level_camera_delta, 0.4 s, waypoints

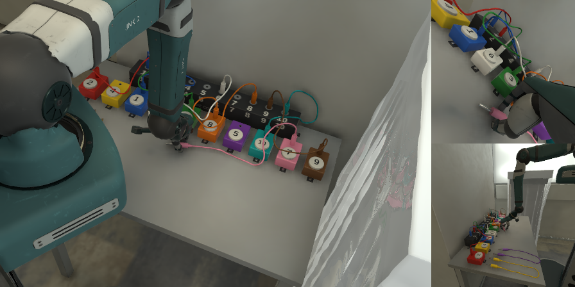R -12 918 806, 9 100 3, 32 -5 95, 9, tips 14 29 124, 15 63 125, 7 43 74. Base. Camera 1653, 7 75 66, 100 -9 0

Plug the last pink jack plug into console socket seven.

R501501499515540528491t503516495i502485495m500500495 B500500500
